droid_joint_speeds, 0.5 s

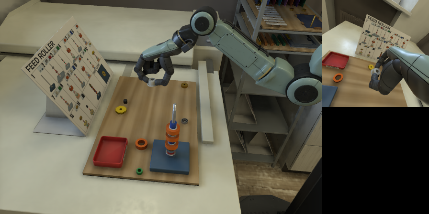R joints 24 13 107 7 -80 6, 632 -181 175, 12 14 -98, 90 -43 4, 8, tips 23 36 128, 24 74 131, 8 54 76, -14 52 68. Torso joints 830. Base. Camera 660 532 663, -7 -77 -64, -100 6 3

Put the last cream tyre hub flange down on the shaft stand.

[-0.27, -0.09, 0.47, 0.12, -0.41, -0.08, 1.00, 0.000, 0.000, 0.000, 0.000, 0.000, 0.000, 0.000, 0.000, 0.000, 0.000, 0.000, 0.000, 0.000, 0.000, 0.000, 0.000]
